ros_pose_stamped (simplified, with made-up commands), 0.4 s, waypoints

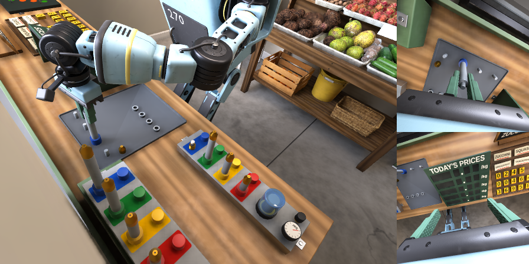R 438 -193 374, 0 0 -100, 0 -100 0, 110. L 610 182 114, 0 0 -100, 20 -98 0, 18. Base. Camera 739 676 575, -53 -43 -73, -72 68 12
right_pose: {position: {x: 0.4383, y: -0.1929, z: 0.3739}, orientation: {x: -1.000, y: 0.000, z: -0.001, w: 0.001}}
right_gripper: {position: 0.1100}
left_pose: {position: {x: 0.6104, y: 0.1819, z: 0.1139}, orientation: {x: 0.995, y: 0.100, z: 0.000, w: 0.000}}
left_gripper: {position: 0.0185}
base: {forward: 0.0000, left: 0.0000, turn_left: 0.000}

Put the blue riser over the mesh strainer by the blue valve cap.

left_pose: {position: {x: 0.6064, y: 0.1863, z: 0.1443}, orientation: {x: 0.994, y: 0.109, z: 0.000, w: 0.001}}
left_gripper: {position: 0.0109}
